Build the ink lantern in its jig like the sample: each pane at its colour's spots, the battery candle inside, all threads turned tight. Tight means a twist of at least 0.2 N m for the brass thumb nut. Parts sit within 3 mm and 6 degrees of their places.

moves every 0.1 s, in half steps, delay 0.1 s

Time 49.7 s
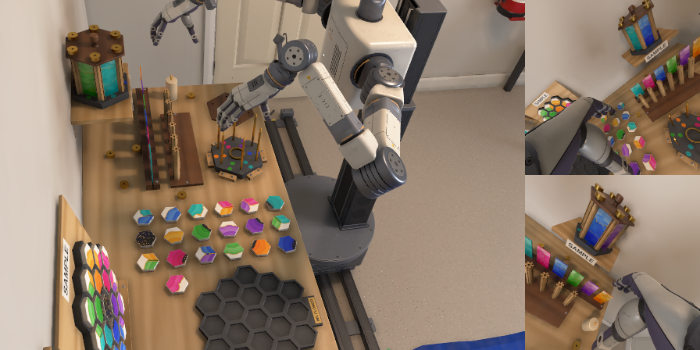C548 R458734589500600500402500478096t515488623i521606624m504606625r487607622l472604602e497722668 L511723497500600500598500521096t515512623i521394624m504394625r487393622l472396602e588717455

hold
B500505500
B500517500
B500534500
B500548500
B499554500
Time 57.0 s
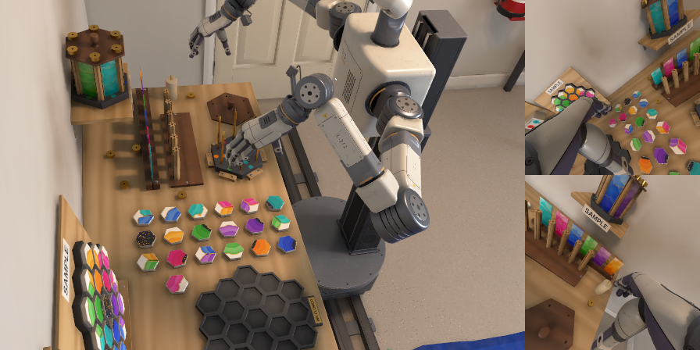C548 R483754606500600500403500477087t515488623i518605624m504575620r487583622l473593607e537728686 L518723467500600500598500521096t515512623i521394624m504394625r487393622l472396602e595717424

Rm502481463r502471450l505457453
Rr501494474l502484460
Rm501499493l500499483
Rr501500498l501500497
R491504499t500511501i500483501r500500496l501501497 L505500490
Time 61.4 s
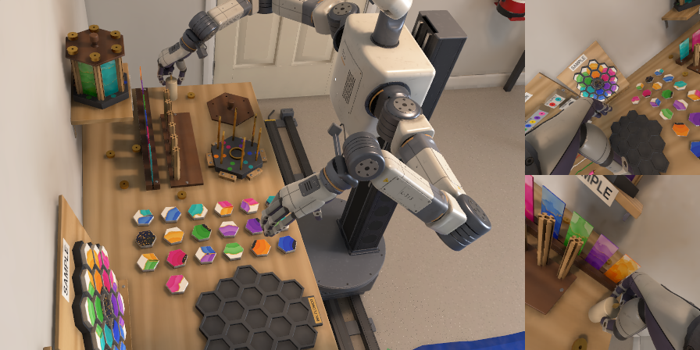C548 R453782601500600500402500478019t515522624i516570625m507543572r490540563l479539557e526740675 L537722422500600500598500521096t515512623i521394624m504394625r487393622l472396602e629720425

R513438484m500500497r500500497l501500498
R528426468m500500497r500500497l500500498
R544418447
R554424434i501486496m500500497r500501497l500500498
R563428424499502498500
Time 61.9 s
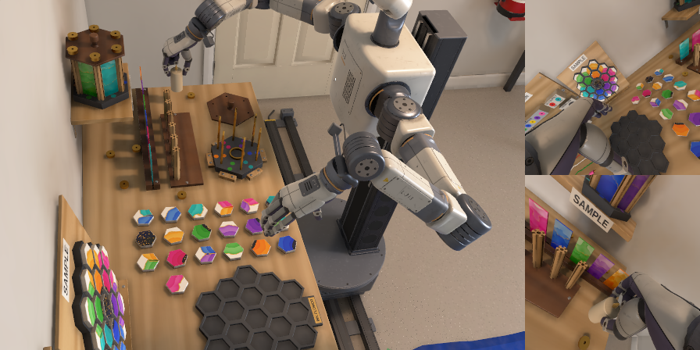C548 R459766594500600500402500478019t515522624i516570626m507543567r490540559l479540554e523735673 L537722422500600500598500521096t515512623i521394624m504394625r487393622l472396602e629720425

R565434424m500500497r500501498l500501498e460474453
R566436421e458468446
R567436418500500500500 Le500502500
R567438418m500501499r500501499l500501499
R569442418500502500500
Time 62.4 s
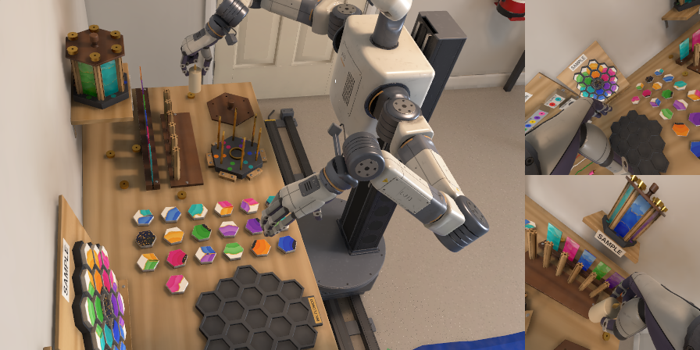C548 R476750575500600500402500479019t515522624i515570625m507543564r490541557l478541552e513728661 L537722422500600500598500521096t515512623i521394624m504394625r487393622l472396602e629721425

R573450416e462456414
R573456412m500501499r499501499e470430417
R573466412e482404421
R574474409e492392419
R574486414e500406416
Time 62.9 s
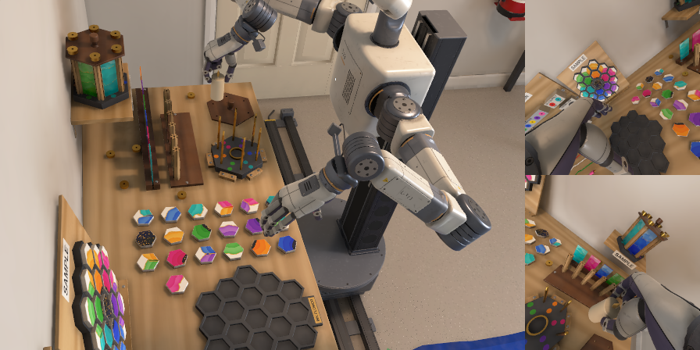C548 R494739554500600500402500480020t515522624i515570625m507545563r490542556l478542551e505713641 L537722422500600500598500521096t515512623i521394624m504394625r487393622l472396602e629720425

R571494417499502498500e505418414
R561504429e506446421
R547508443e503472435 L500500500
R528520466
R515534483
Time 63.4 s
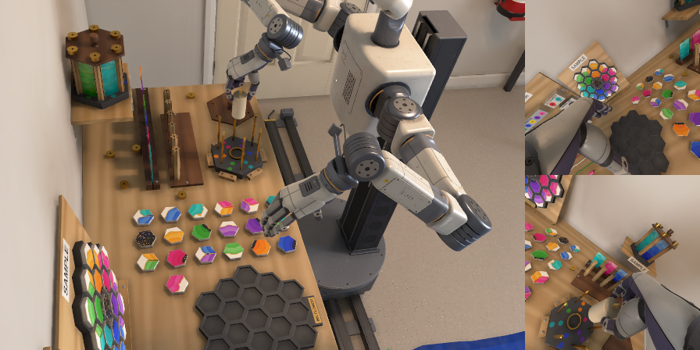C548 R509739536500600500402500481020t515522624i515570625m507545563r490542556l478542551e506696621 L538723422500600500598500521096t515512623i521394624m504394625r487393622l472396602e629720425

R505560496500500500500
R501580497
R499594498
R500594500
R501588502e492542497
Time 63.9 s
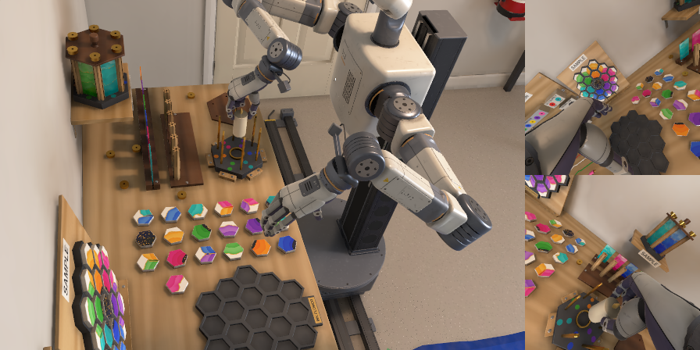C548 R510756535500600500402500481020t515522624i515570625m507545563r490542556l478542551e504704617 L538723422500600500598500521096t515512623i521394624m504394625r487393622l472396602e630720425

R501574502
R500552500
R500536500
R500516500
R500506500
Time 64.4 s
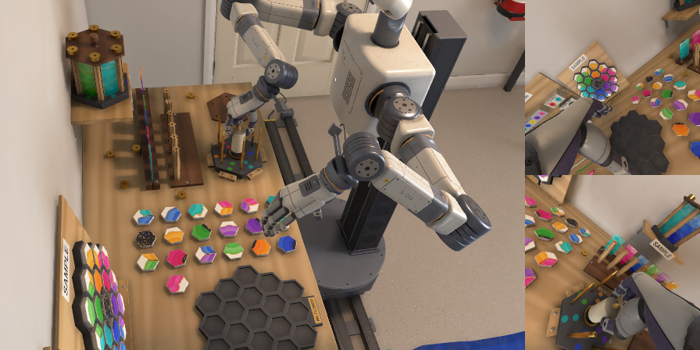C548 R510771535500600500402500481020t515522624i515570625m507545563r490542556l478542551e502712616 L538722422500600500598500521096t515512623i521394624m504394625r487393622l472396602e629720425

hold
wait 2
R498508501
R498518501
R497524503
R498522501
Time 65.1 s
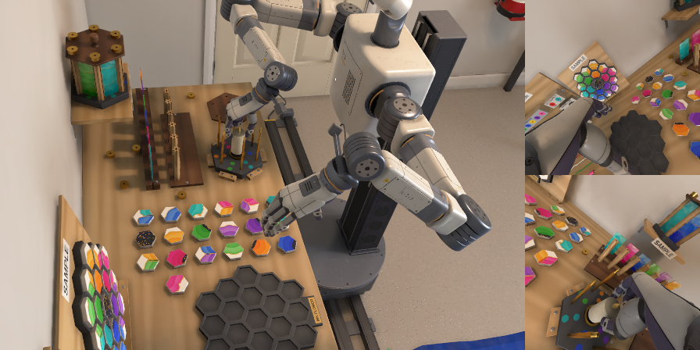C548 R510773535500600500402500481020t515522624i515570625m507545563r490542556l478542551e502714616 L538722422500600500598500521096t515512623i521394624m504394625r487393622l472396602e629720425

R498518501
R500514500
hold
hold
hold
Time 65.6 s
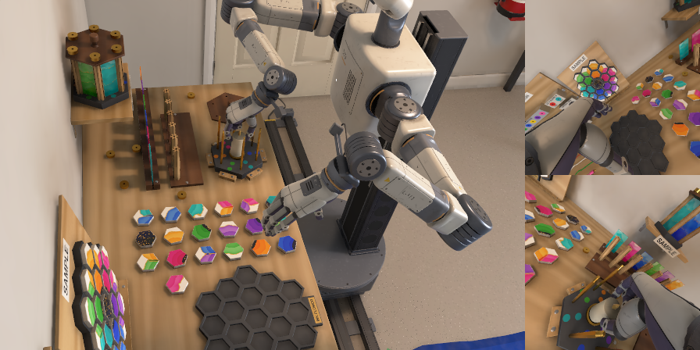C548 R510775535500600499402500481020t515521624i515568625m507545563r490542556l478542551e502716616 L538722422500600500598500521096t515512623i521394624m504394625r487393622l472396602e630720425

R496502501
R499496503t503516497i501489498r500501500
R498490501
R500488500
R500490500
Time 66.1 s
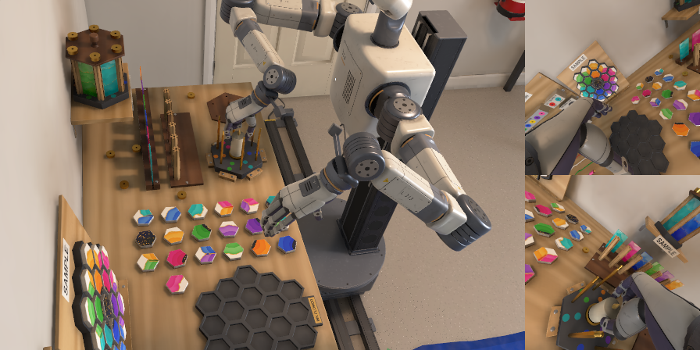C548 R509775535500600500402500481020t516522624i515570625m507545563r490543556l478542551e502716616 L538723422500600500598500521096t515512623i521394624m504394625r487393622l472396602e629720425

Rt501515497i502486497
hold
hold
hold
Rt500514496
hold
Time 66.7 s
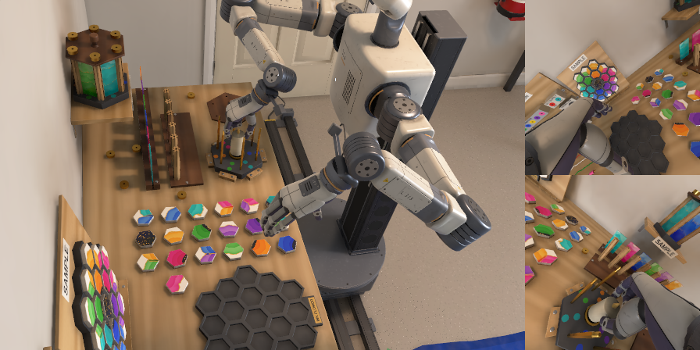C548 R509774535500600500402500481020t516523625i515570625m507545563r490543556l478542551e502715616 L538722422500600500598500521096t515512623i521394624m504394625r487393622l472396602e629720425

hold
R500508500
R501514502
R501516502e499504503
R498514501
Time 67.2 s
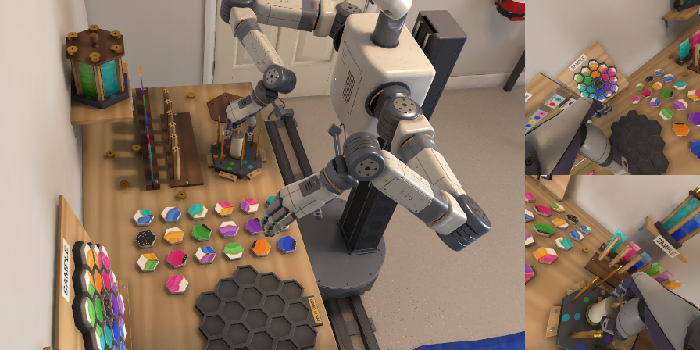C548 R509775535500600500402500481020t516523624i515570625m507545563r490543556l478542551e502716616 L538722422500600500598500521096t515512623i521394624m504394625r487393622l472396602e629720425

hold
R500504500
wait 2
R500504500
R500506500t500510498i501489497
R500506500t500504499i500496499
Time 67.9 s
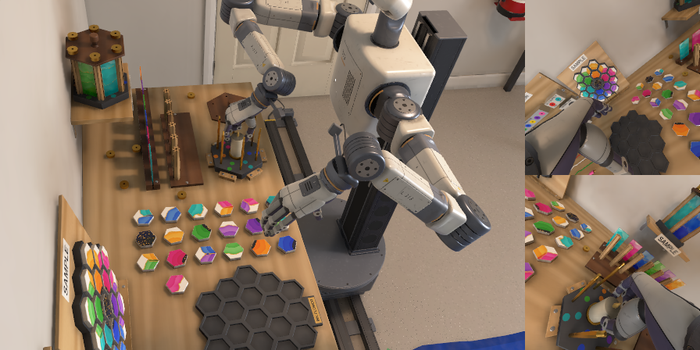C548 R509777535500600500402500481020t516523624i515570625m507545563r490543556l478542551e502716616 L538722422500600500598500521096t515512623i521394624m504394625r487393622l472396602e629720425

Rt500499500i500501500
Rt500497500i500504500
Rt500495500i500505500
Rt500494500i501507500m500499505r500498503l501498502
R500500500t499496500i500504500m500499506r500499503l501498505
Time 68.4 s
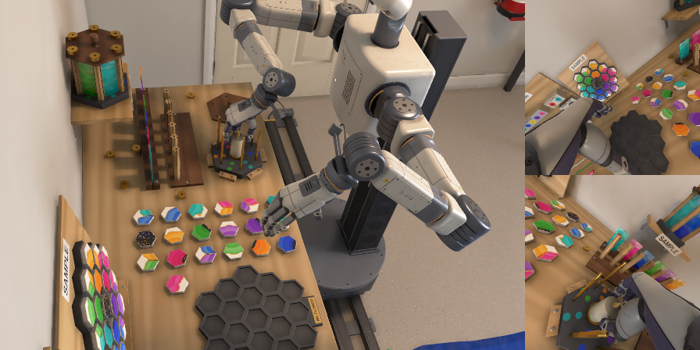C548 R509778535500600500402500481025t516519624i515573625m507545563r490543556l478542551e502717616 L538723422500600500598500521096t515512623i521394624m504394625r487393622l472396602e629720425

Rt500499500m500500507r500498507l500499504
Rm500500506r500500504l500499503
Rm500500505l500500502
Rm500499504r500500502
Rl501500502
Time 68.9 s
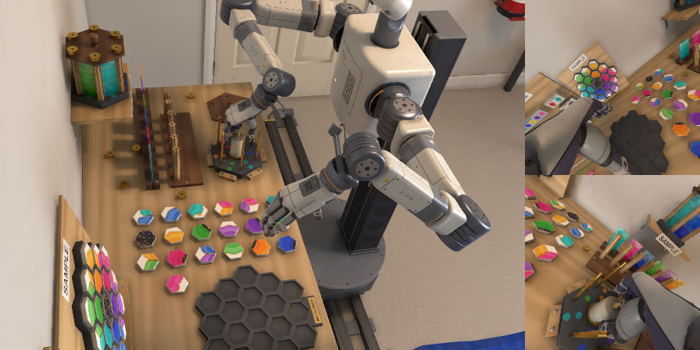C548 R509778535500600500402500481029t515516624i515577625m507544572r490541562l478539556e502717616 L538722422500600500598500521096t515512623i521394624m504394625r487393622l472396602e629720425

Rr500500502
Rr500500502l500500502
Rt500499500i500501500l500500502
Rr500499501
R500488500r500499501
R500470500
R500444500
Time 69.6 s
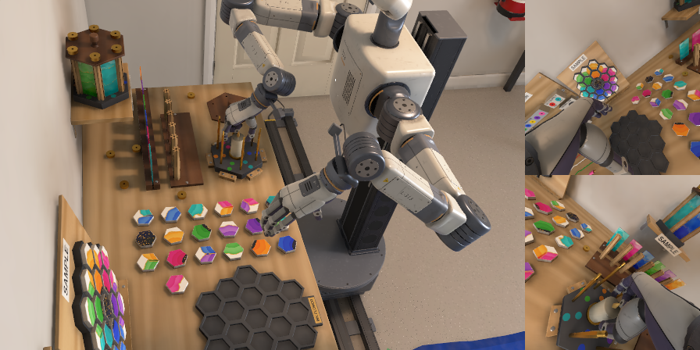C548 R509776535500600500402500481030t515516624i515578625m507543574r490540566l478539560e502717616 L538722422500600500598500521096t515512623i521394624m504394625r487393622l472396602e629720425

R500420500e505454507
R500410500t500510500i500490500e507446508
R500416500t500504500i501496500e508450505
R489434494500496500500i500497500e507468506
R472452483500488500500t500503500i500496500e504476511
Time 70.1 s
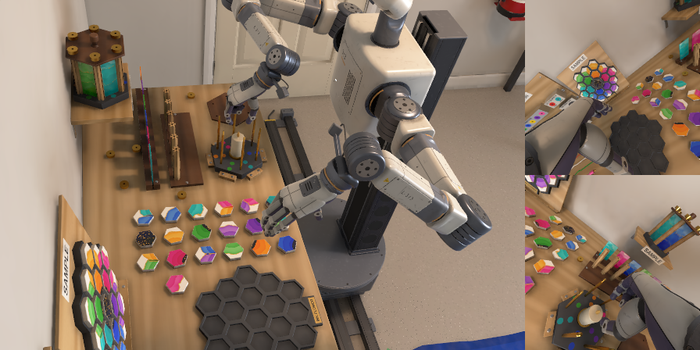C548 R509757535500600500402500481022t515521624i515573625m507543574r490540566l478539560e503706618 L538723422500600500598500521096t515512623i521394624m504394625r487393622l472396602e630720425

R447472469500476500500t500503500
R422490453500466500500
R403504443500460500500t500500501i500499500
R395516438500456500500t500504500i501494499m500500499r500500499l501500499
R397522439498456501500t500502500i500499500m500501500r500500501l501500500e494532485
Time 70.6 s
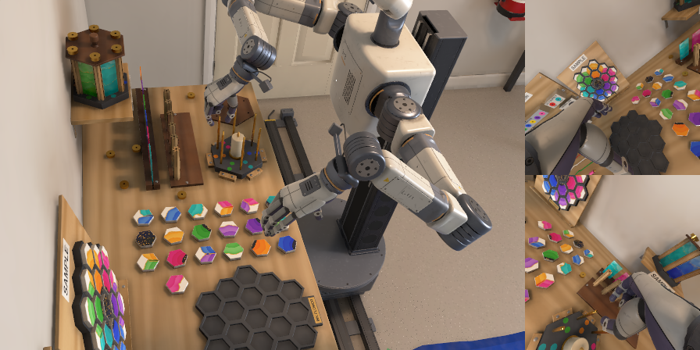C548 R495753527501600500408501461018t515523624i515569625m507543574r490540566l478539560e503706619 L538722422500600500598500521096t515512623i521394624m504394625r487393622l472396602e630720425

R402528441498458501500t500505499i500495499r500500499
R413528448498468501500t499500500i499502500r500500501
R427526455499476503500
R444520466499486503500
R461514477499492503500
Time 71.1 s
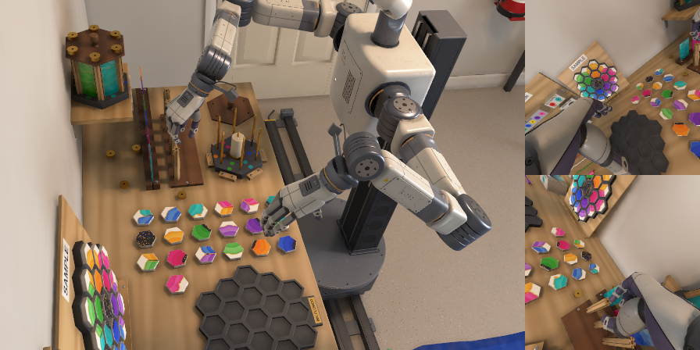C548 R471759512500600501425501434015t515526624i515567625m507544574r490540566l479539560e502714612 L538723422500600500598500521096t515512623i521394624m504394625r487393622l472396602e630720425

R480510486
R492504495
hold
hold
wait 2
R500512500
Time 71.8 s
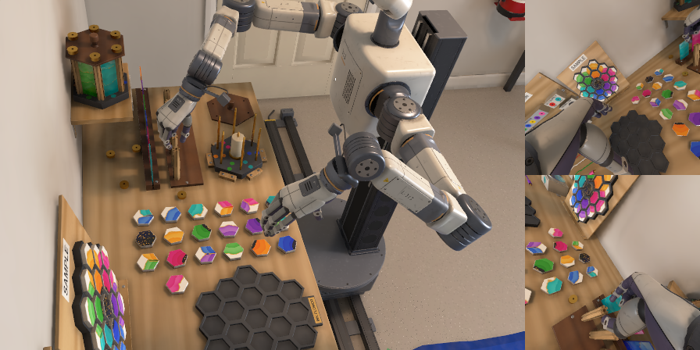C548 R467760510500600500427500432016t515525624i515568625m507544574r490540566l479539560e502716608 L538722422500600500598500521096t515512623i521394624m504394625r487393622l472396602e630720425

R498524501t500501500i500501500
R498536501t501505499i501496499m500499499r500500499l500500499
R498536501t500501500i500499500m500499500l499500500
R500530500t500504500i500497500l500500499e499508498
R500520500t501507499i501494499m500500498r500500498l500500498
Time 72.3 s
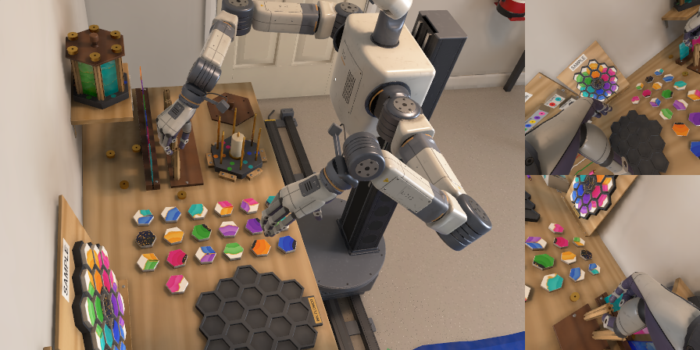C548 R467767510500600500427500432012t515528624i515566625m507543574r490540566l478539559e502719608 L538723422500600500598500521096t515512623i521394624m504394625r487393622l472396602e630720425

Rt500499500i500502500m499500500r500500501l501500500
Ri500502501r500500501
R500500500t500495501i499504501
Rt500504500i500498500
Rt501511498i501491498m500500497r500500497l500500498
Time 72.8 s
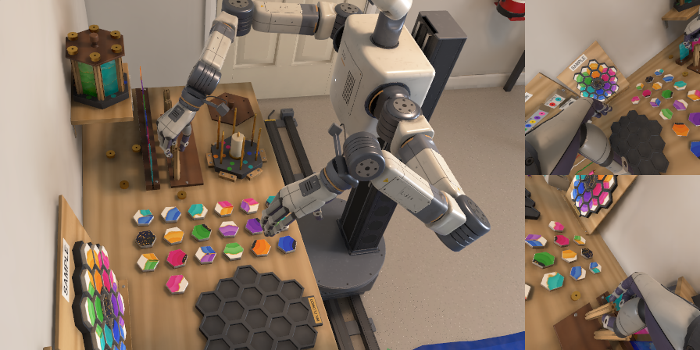C548 R467769510500600500427500432013t515527624i516567625m506543574r490540566l479539559e502720608 L538722422500600500598500521096t515512623i521394624m504394625r487393622l472396602e629720425

Rt500506500i500496500m500500501r500501500l500500501
Rt499500501i499500501r500500501l500500501
Rt500502499i500497499m500500501r500500501l500500501
Rt501508497i501491497m500500497r500500497l500500498
Rt501513496i502488496r500500497l501500497
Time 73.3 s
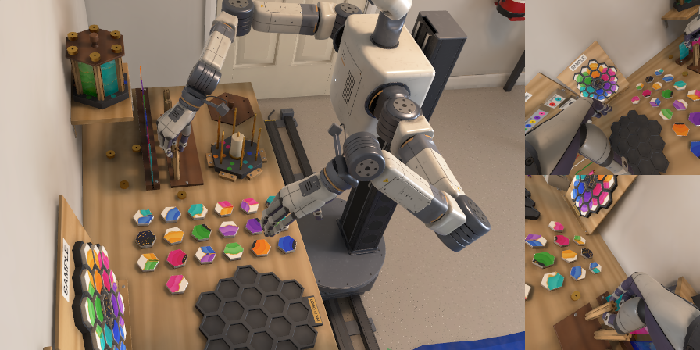C548 R467769510500600500427500432006t515532624i515563625m506543574r490540566l479539560e502720608 L538722422500600500598500521096t515512623i521394624m504394625r487393622l472396602e629720425

Rt501512496m500500497r500500497
R500492500t501513497i501489497m500500497r500500497l501501497
R500476500m500500497
R501456502m500500497r500500497l500500498
R504440505i502488496m500500497r500500497l500500498
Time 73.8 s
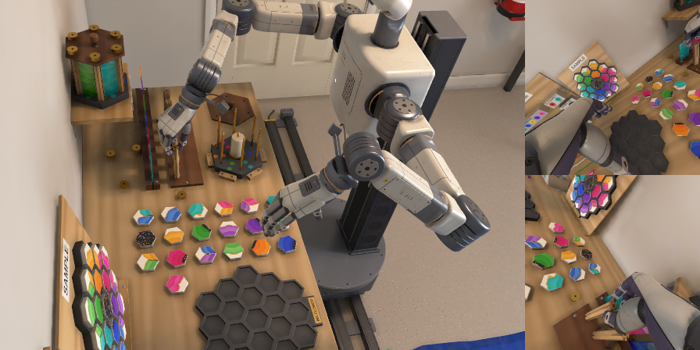C548 R467766510500600500427500432004t515534624i515563625m506543569r490540561l479540555e502719608 L538723422500600500598500521096t515512623i521394624m504394625r487393622l472396602e629720425

R514428518
R527418537499500498500t501511496m500500497r500501497l500501498
R539418556e503452557
R545422566e506454571
R548430576t501512496m500501498r499501499l500501499e509458574
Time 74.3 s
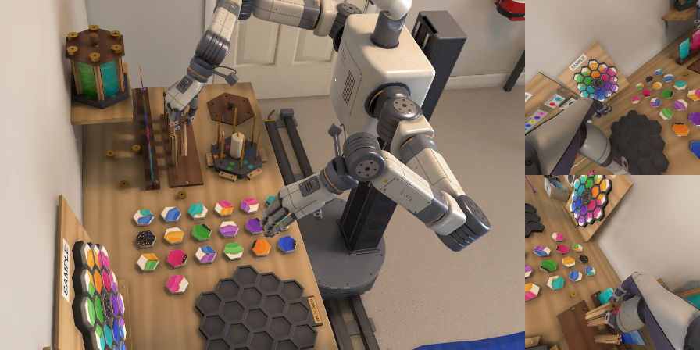C548 R472747518500600500427500432004t515533624i515562625m506543565r490541557l479541552e503710615 L538722422500600500598500521096t515512623i521394624m504394625r487393622l472396602e629720425

R552436579
R554440580
R561444579m500501499r500501499l500501499
R569452574
R578460569
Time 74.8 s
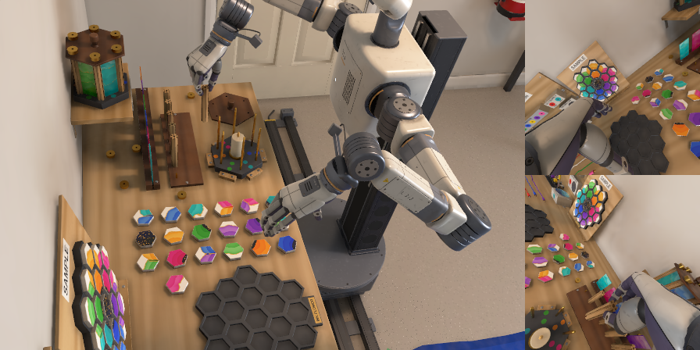C548 R486732537500600499427499432005t515533624i515562625m506545563r490542556l478542551e506702634 L538723422500600500598500521096t515512623i521394624m504394625r487393622l472396602e629720425

R580470557e523476553
R577482545e520478541
R564494531e515484528
R546510519
R528518511
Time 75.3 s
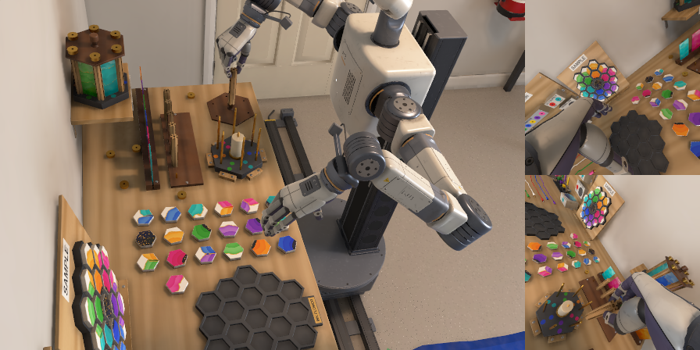C548 R504727549500600500427499432005t515533624i515562625m506545562r490542556l478542551e511697647 L538722422500600500598500521096t515512623i521394624m504394625r487393622l472396602e630720425

R512522504
R503518501
hold
hold
hold
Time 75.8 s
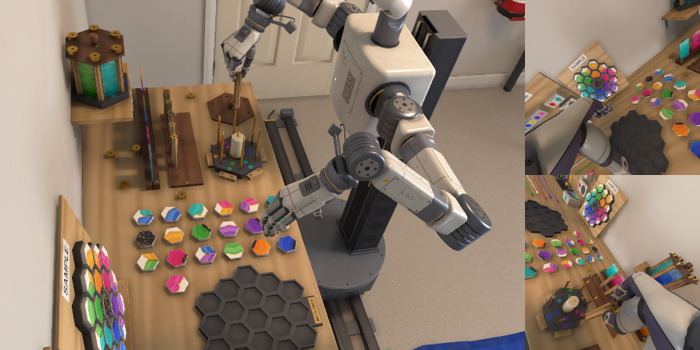C548 R506731550500600500427500432005t515533624i515562625m506545562r490542556l478542551e511699648 L538722422500600500598500521096t515512623i521394624m504394625r487393622l472396602e630720425

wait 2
R499506498500502500500
R497510499
R498514501500502500500
R498512501
hold
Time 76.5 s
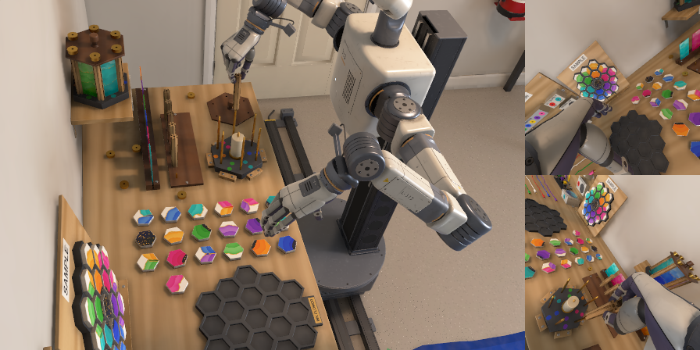C548 R506733550500600500426500433005t515533624i515562625m506545562r490542556l478542551e511699648 L538723422500600500598500521096t515512623i521394624m504394625r487393622l472396602e630720425

hold
hold
R502510499
R502524499
R500544500
R498560501
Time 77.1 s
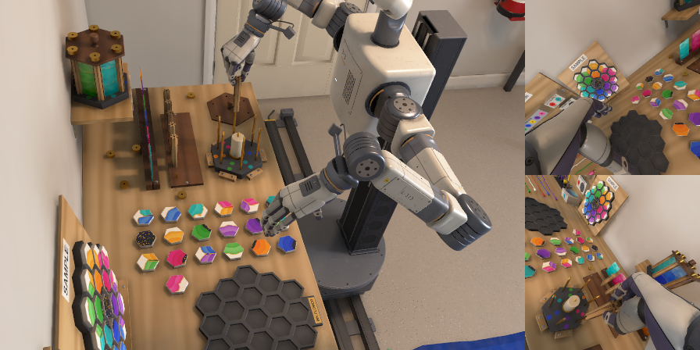C548 R506735550500600500426500433005t515533624i515562625m506545562r490542556l478542551e510701648 L538722422500600500598500521096t515512623i521394624m504394625r487393622l472396602e630720425

R500574500
R501582502
R500586500e494538502
R498584501
R497568499
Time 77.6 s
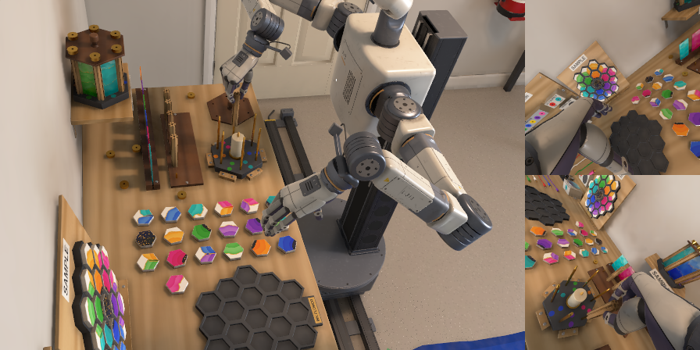C548 R506753550500600500426500433005t515533624i516562624m506545562r490542556l478542551e508710649 L538722422500600500598500521096t515512623i521394624m504394625r487393622l472396602e630720425

R500556500i501491498r500501500
R499538498
R497526499t501510497i501493498
R497512499t500503499i500497499r500499500
Rt500499500i500501500r500499500
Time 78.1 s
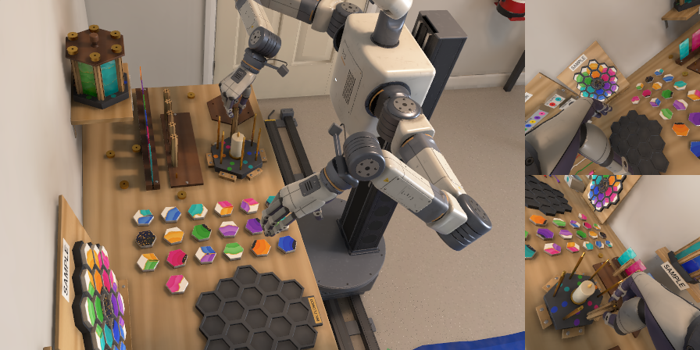C548 R506765550501600500426500433006t515532624i515561625m506545562r490543556l478542551e508717649 L538722422500600500598500521096t515512623i521394624m504394625r487393622l472396602e630720425

Rt500497500i500503500
Rt500497500i500504500
R500500500
Ri500500499
Rt500498500i500501500m500499503r500499502l500499502
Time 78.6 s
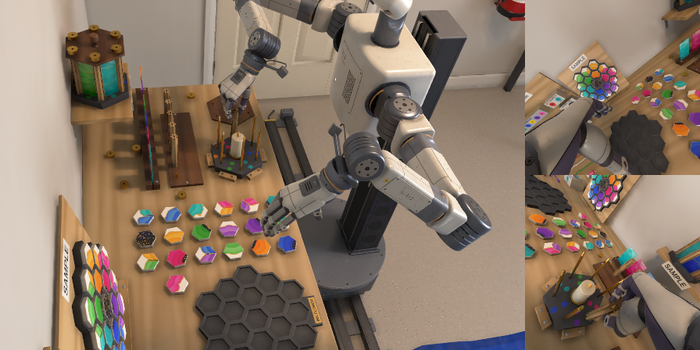C548 R506766550500600500426500433012t515528624i515565625m506545562r490542556l478542551e508717649 L538722422500600500598500521096t515512623i521394624m504394625r487393622l472396602e630720425

Rm500498507r500499504
Rt500498500i499503501m500498508l501498505
Rm500498505r500499507l501497504
Rm500499503r500499505l501498505
Rm500500502r500499504l500499504
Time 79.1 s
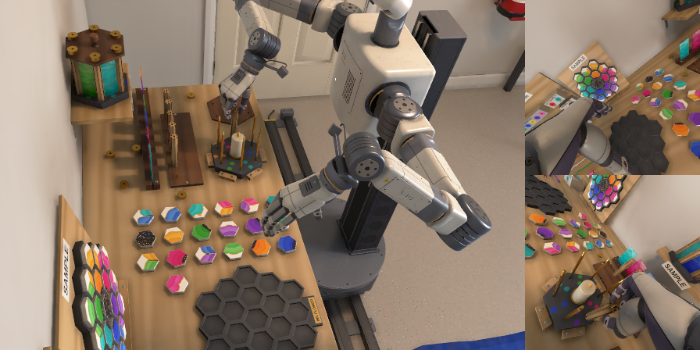C548 R506766550500600500426500433014t514526624i515568625m506542570r490541561l479540555e508717649 L538722422500600500598500521096t515512623i521394624m504394625r487393622l472396602e630720425

Rm500500502r500500502
R500490500r500500502
R500472500m500501502
R500458500
R499452498
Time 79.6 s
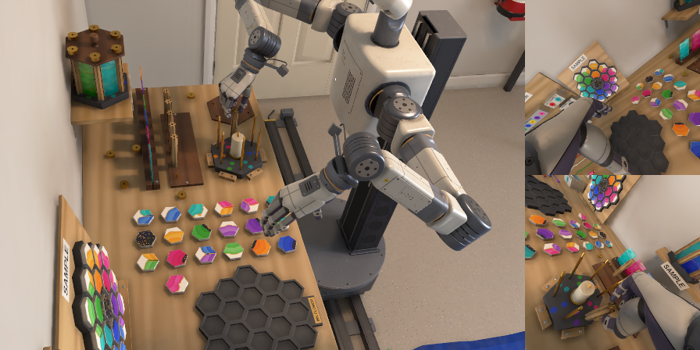C548 R506764550500600500426500433014t514526624i515568625m506542572r490540566l478539559e508716649 L538722422500600500598500521096t515512623i521394624m504394625r487393622l472396602e630720425

R486460492m500501501
R465468481m500501501e497480486
R439480465e491488471
R416488449e485494456
R403498439500498500500
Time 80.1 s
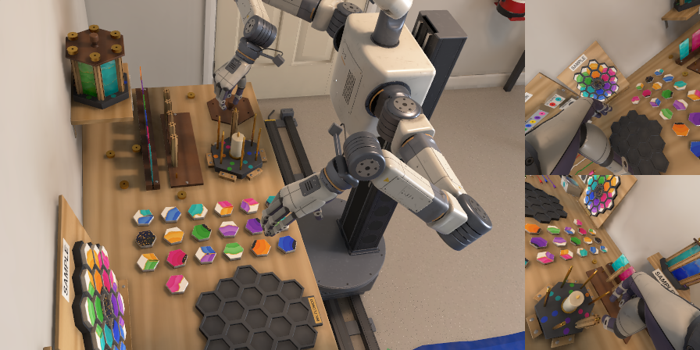C548 R500754547500600500426500433015t514526624i515568625m506543574r490540566l478539559e507711646 L538722422500600500598500521096t515512623i521394624m504394625r487393622l472396602e630720425

R400506436
R401514433
R408520435
R419524441e489512432
R431522449
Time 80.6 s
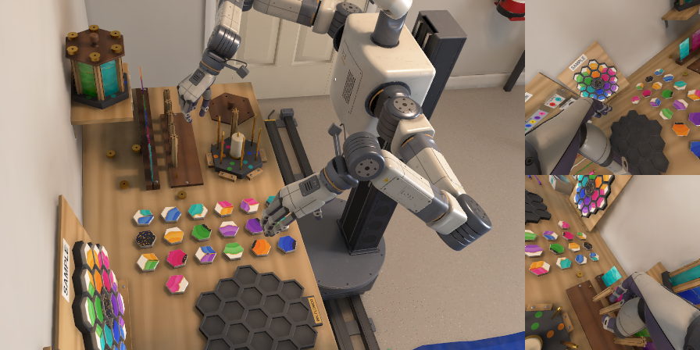C548 R478755532501600500426501432015t514526624i515568625m506543574r490540566l478539559e503714630 L538722422500600500598500521096t515512623i521394624m504394625r487393622l472396602e630720425

R447518463499498503500
R465514475
R482508486
hold
R497500499
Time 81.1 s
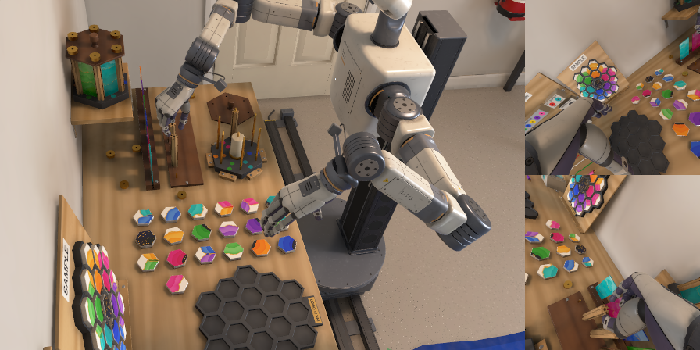C548 R465760522501600500427501432015t514526624i515568625m506543574r490540566l478539559e502716620 L538722422500600500598500521096t515512623i521394624m504394625r487393622l472396602e629720425

hold
hold
hold
R500512500
R498526501
R499536503t501505499i501496499r500500499
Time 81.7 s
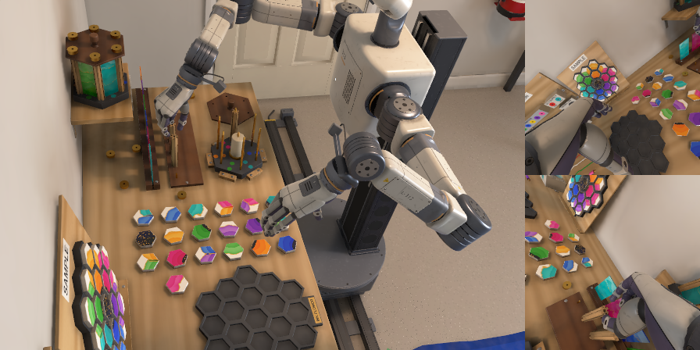C548 R464761522500600500427500432015t514526624i515568625m506543574r490540566l478539559e502717620 L538722422500600500598500521096t515512623i521394624m504394625r487393622l472396602e629720425

R499536503t501500500i500501500r499500500
R498530501t501504499i501496499r500500499
R500522500t501507499i501493499m500500497r500501498l501501498
Rt501512497i502487497r500500497
Rm500500497r500500497l501501497
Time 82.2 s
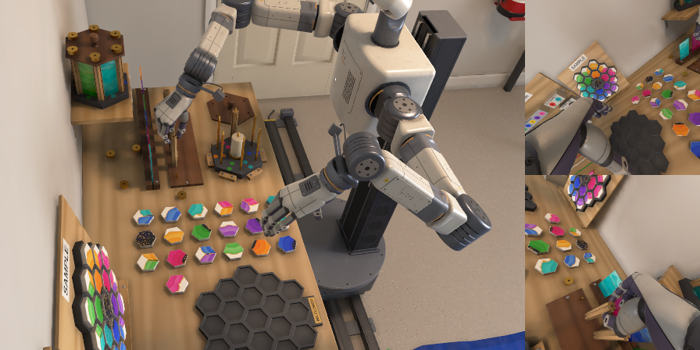C548 R464769522500600500427500432007t516531623i516563624m507543572r490540564l479539558e502721620 L538722422500600500598500521096t515512623i521394624m504394625r487393622l472396602e630720425

Rt500506499i500494499m500500497r500500497
Rt501509498i501492498m500500497r500500497l500500498
Ri501491497m500500497r500500497l500500498
R500492500t501512497i502489497m500500497r500500497l500500498
R500478500m500500497l500501498
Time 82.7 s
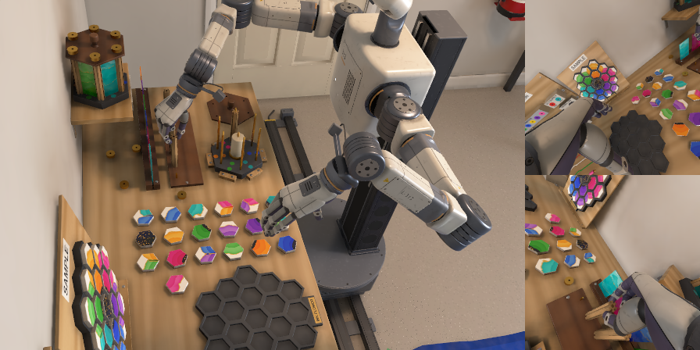C548 R464768522500600500427500432005t516532623i516562624m507544568r490540560l479540555e502721620 L538722422500600500598500521096t515512623i521394624m504394625r487393622l472396602e630720425

R503456501m500500497r500501497l500501498e501470497
R506440504m500500497l500501498 Le499500498
R520424512
R537414524
R554412535i501488496m500501499r499501499l500501499
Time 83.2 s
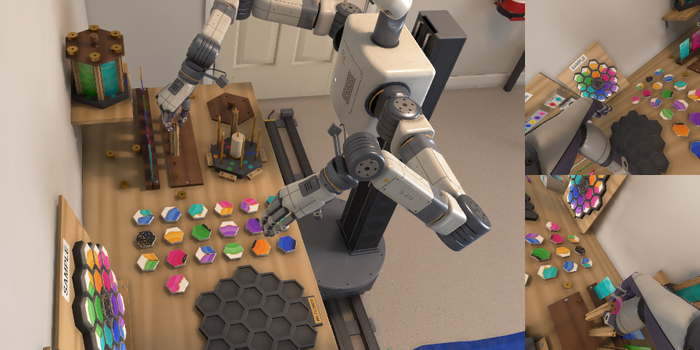C548 R466755523500600500427500432005t516533624i516562625m507544564r490541557l478541552e502714621 L537722422500600500598500521096t515512623i521394624m504394625r487393622l472396602e629720425

R561410541
R565414541
R569420540m500501500r500502499
R571432539
R572448537
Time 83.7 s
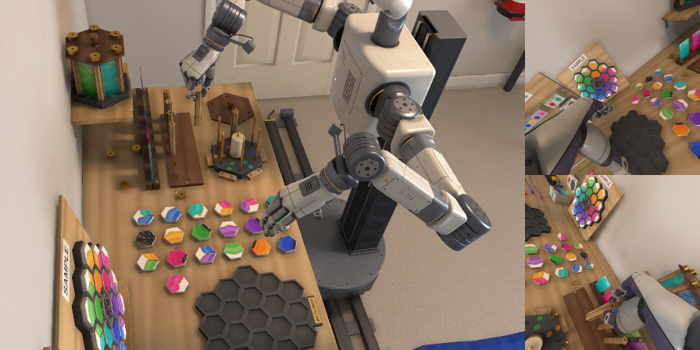C548 R482734533500600500427499432005t516533624i516562625m507545563r490543556l478542551e505704631 L538723422500600500598500521096t515512623i521394624m504394625r487393622l472396602e629720425

R563468529e515472527
R551486521
R533502513
R517512506
R504516500
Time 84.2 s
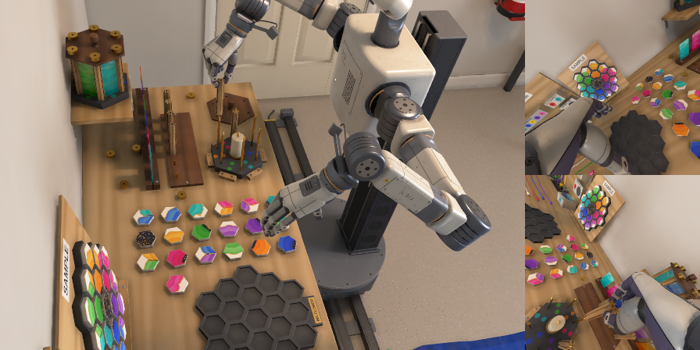C548 R494729539500600500427500432006t516533624i516562625m507545563r490543556l478542551e508698638 L538722422500600500598500521096t515512623i521394624m504394625r487393622l472396602e629720425

hold
hold
hold
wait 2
R499504503498500501500
R500508504496500501500
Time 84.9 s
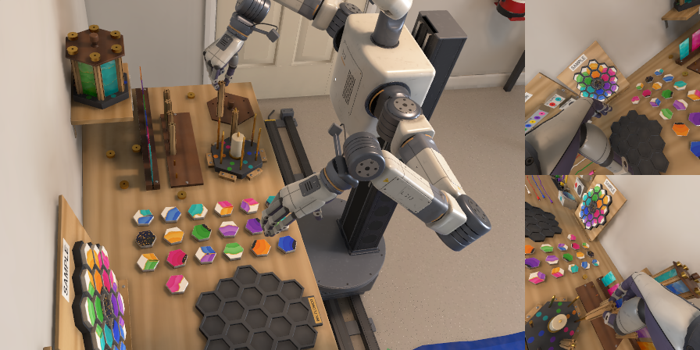C548 R495731539500600500427500432006t516533624i516562625m507545563r490543556l478542551e508699638 L538722422500600500598500521096t515512623i521394624m504394625r487393622l472396602e629720425

R501510504
R501510502
hold
hold
hold
